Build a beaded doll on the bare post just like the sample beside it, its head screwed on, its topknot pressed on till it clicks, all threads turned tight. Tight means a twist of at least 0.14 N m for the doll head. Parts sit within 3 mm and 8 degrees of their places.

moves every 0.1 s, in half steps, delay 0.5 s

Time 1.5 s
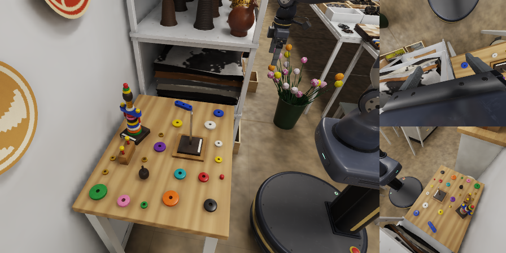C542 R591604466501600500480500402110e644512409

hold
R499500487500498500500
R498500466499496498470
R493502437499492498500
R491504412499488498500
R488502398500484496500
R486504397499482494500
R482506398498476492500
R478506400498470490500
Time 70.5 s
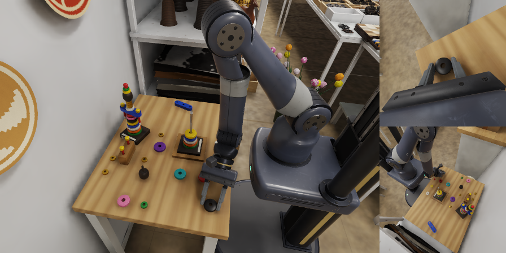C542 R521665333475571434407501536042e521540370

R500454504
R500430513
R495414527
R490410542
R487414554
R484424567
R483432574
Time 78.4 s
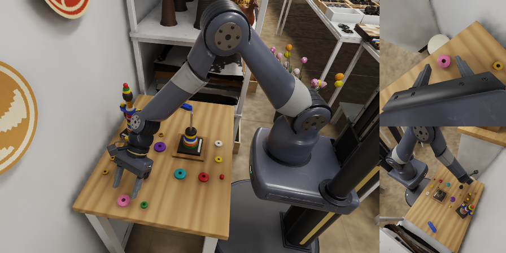C542 R453657340470581450414501552063e520541373

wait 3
R497510493
R492522486500500500493
R491528484
R494528487
R496526491
R498520496
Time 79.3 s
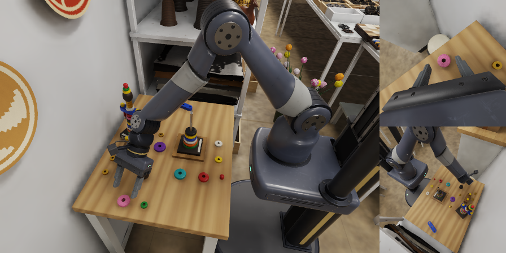C542 R453657341470581450414501552063e520541373

R502512499
hold
hold
R501498502500500500474
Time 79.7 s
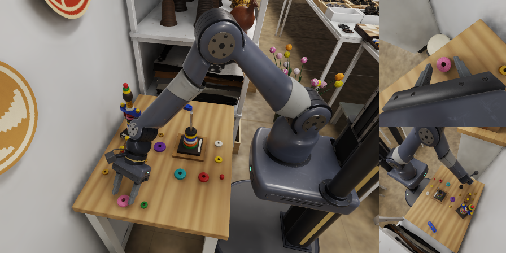C542 R451663337470581450414501552056e516546370

hold
R503498501
hold
hold
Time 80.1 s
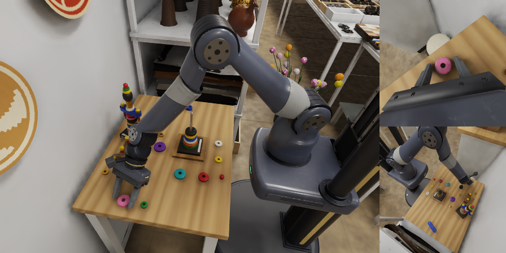C542 R451666337470581450414501552056e515548370

hold
hold
hold
R503478503
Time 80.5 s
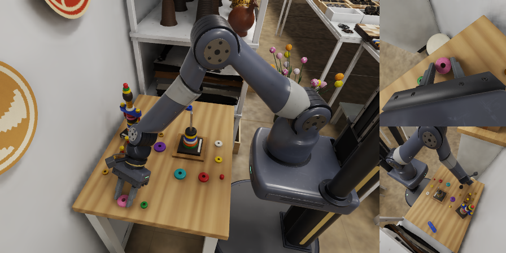C542 R451666337470581450414501552039e515548370

R509456509
R522438525
R538428540
R547426551
R553428557
R555432558
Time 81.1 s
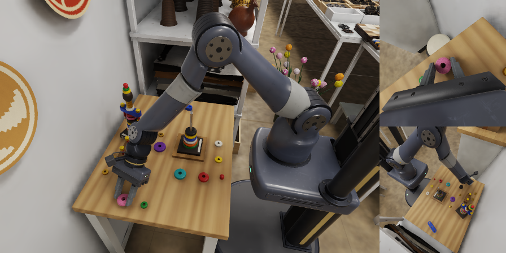C542 R451663337470581450414501552039e516546370

R556432560
R555434558
R555434558
R556436560
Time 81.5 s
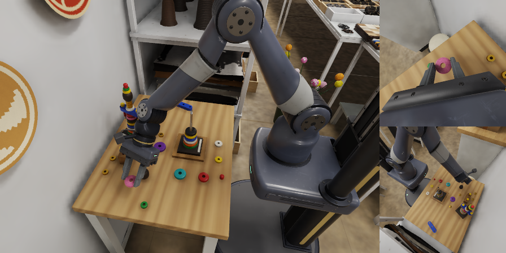C542 R461646348470581450415500552039e530531377

R557440562
R561446567
R565454569
R566464571
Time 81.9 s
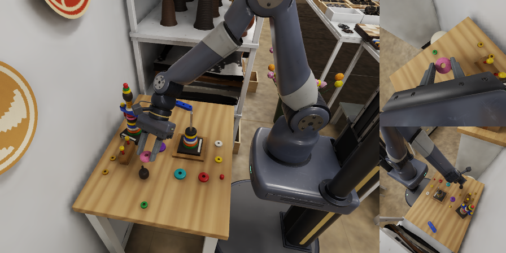C542 R471633359470581450415500552039e542523381

R566472573
R567482575
R566492573
R553498557
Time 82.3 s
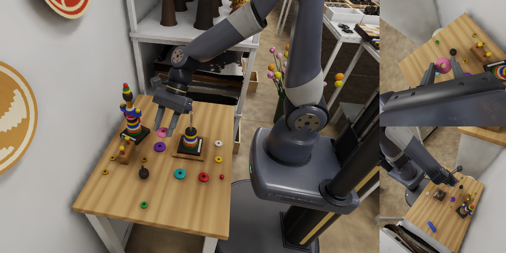C542 R484620373470581450415500552039e558515385

R536500541
R519502522
hold
R501500502
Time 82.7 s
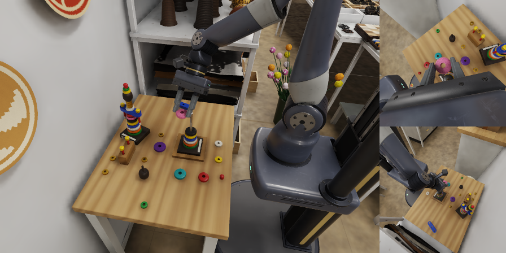C542 R500615390470581449415501552039e572511387

hold
hold
hold
R500500500
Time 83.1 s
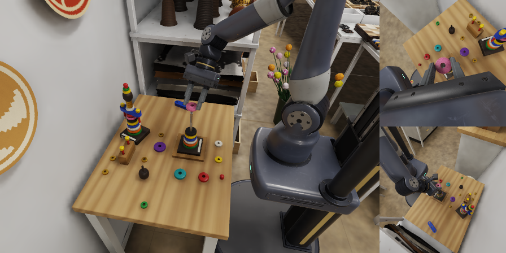C542 R505615396470581449414501552039e574511388

hold
R500500500
R500500500
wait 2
R500508500
R500518500
R500526500
R500530500
R502542499
R503554501
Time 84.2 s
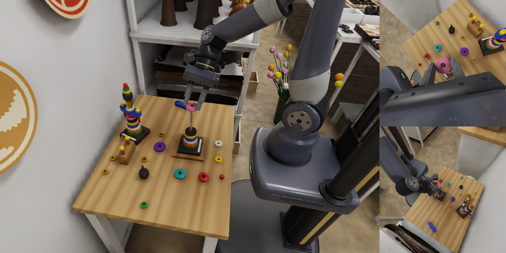C542 R505615396470581450414501552039e573511388

R501560502
R501560502
R500552500
R500544500
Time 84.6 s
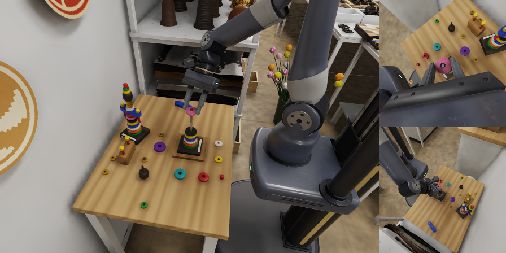C542 R505622396470581449414501552039e568513392

R502532499
R503518501500500500514
R503508501
hold
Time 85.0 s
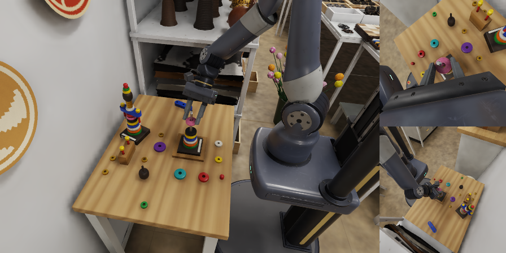C542 R505635396470581449414501552039e559517398

hold
R500498500
hold
hold
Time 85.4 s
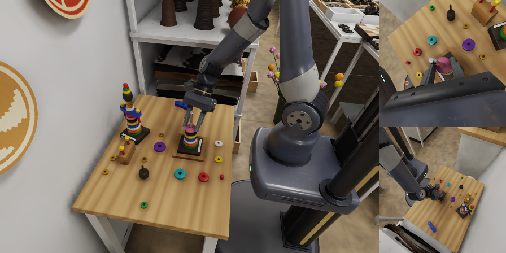C542 R505641396470581449414501552046e556519401

hold
R512490517
R524480533
R534472540
R542472529500500500507
R556482492
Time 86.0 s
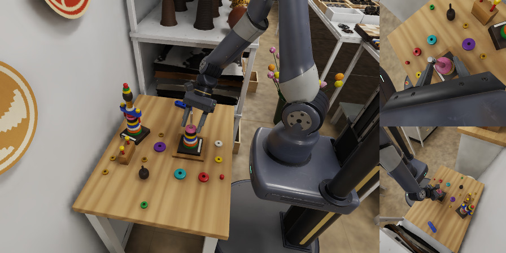C542 R505641396470581449414501552053e556519401

R563496449
R552516421
R534534410
R511548409
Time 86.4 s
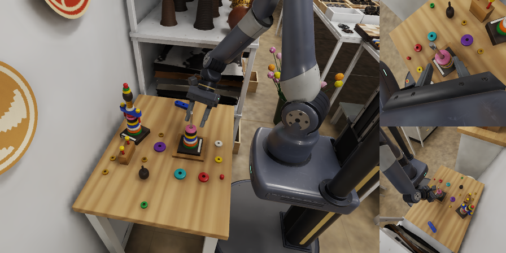C542 R509637401470581449414501552053e560518402

R497554411
R486560416
R481562421
R483550439
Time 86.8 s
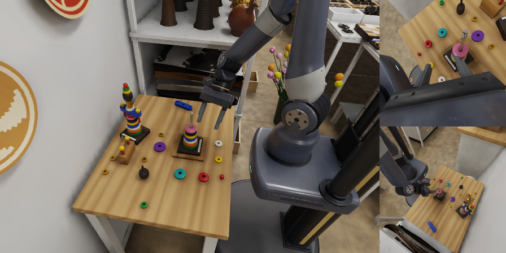C542 R521636393470581449414501552060e568514396

R487536457
R492518477
hold
hold
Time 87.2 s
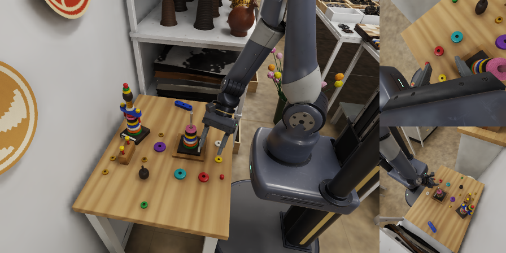C542 R521650371471581450414501552060e549520394

hold
R497510493
R493522485500500500493
R491528484
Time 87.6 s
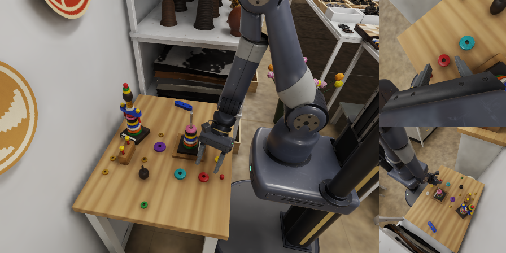C542 R519656363471581450414501552060e541524391

R492530486
R496528491
R498522496
R500512500
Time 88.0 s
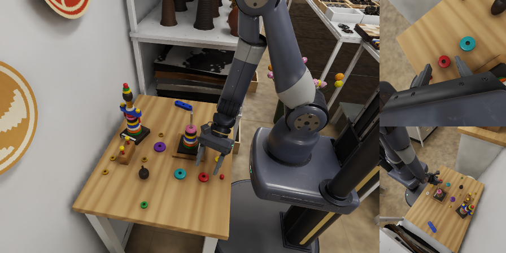C542 R518659361470581450414501552057e537527391

hold
hold
R500498500500500500473
hold
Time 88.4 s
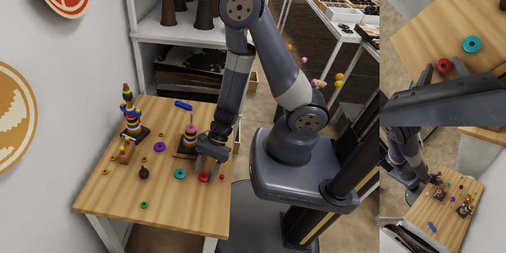C542 R517665359471581450414501552053e530533390

hold
hold
hold
hold
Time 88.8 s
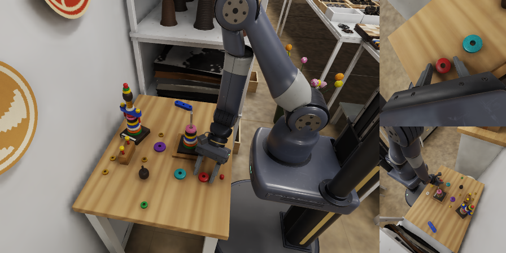C542 R517665359470581450414501552048e529533390

R503478497
R506450493
R507422490
R505402487498498501500
R502392495498494501500
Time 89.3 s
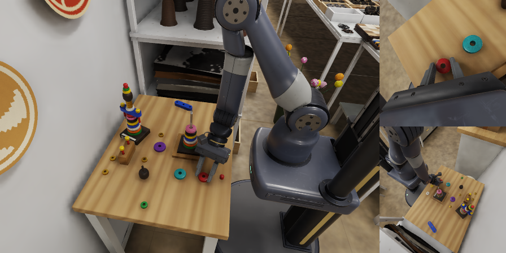C542 R516665359471581450414501552037e529533390

R500392509498488501500
R493402532500480500500
R486412551499472498500
R482430566499466498500
